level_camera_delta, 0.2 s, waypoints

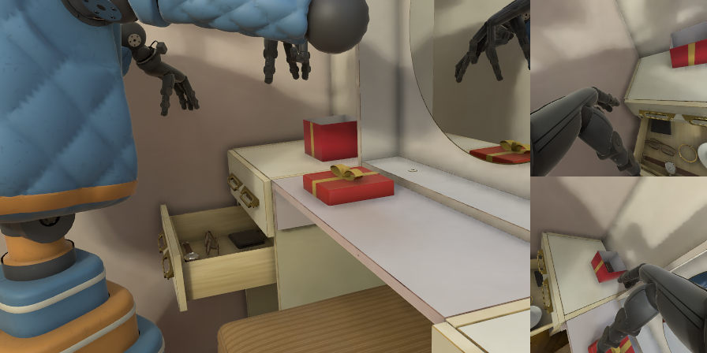R 40 50 1042, 0 100 0, 61 0 79, 96, tips 17 -13 122, 29 106 123, 6 107 125, -13 40 67. L -242 128 1293, 8 100 -4, -51 1 -86, 96, tips 17 13 122, 29 -106 123, 6 -107 125, -18 -107 121. Camera 1011, -2 25 97, 100 7 0

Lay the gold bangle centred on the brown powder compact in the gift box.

R500506500500500500500t500500500r500500500 L499506500500500500500
